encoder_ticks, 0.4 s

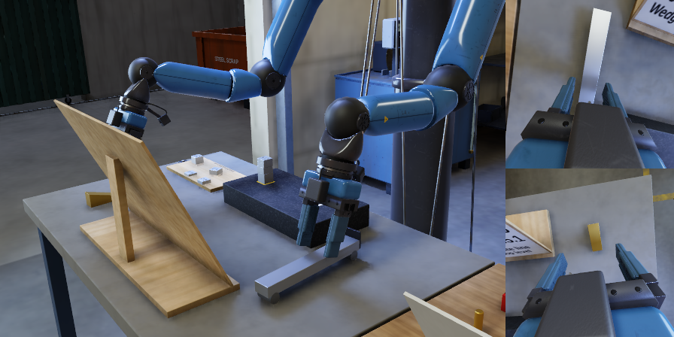R joints 35 20 85 9 -78 -19, 569 -522 104, 45 -13 -88, -28 -96 0, 94. L joints -14 24 72 0 -77 0, 642 78 57, 33 -8 -94, -23 -97 0, 54. Torso joints 779. Base. Camera 1398 504 494, -76 -56 -32, -58 81 -5
2451,2280,3010,2148,1156,1834,94,1892,2323,2871,2049,1176,2052,54,779,0,0,2048

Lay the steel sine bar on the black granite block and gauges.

2451,2280,3009,2148,1156,1834,94,1892,2364,2750,2049,1257,2051,54,779,0,0,2048
